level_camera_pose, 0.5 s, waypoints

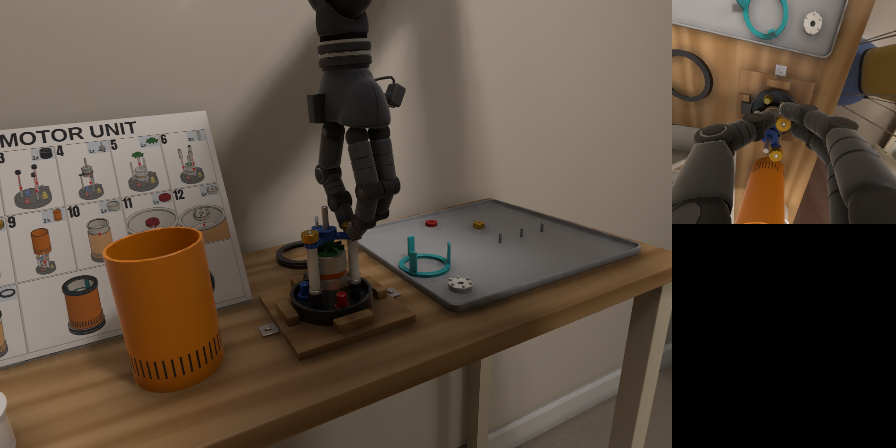R 13 173 526, 1 100 0, 53 -1 -85, 13, tips 0 -23 176, 15 4 174, -15 21 178. Base. Camera 307, -2 32 95, 100 7 0
R503543382501600500553499415013t500500500i500500500m500500500 B500500500

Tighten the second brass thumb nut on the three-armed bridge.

R502543382501600500585499448008t500508499i500508503m500493499
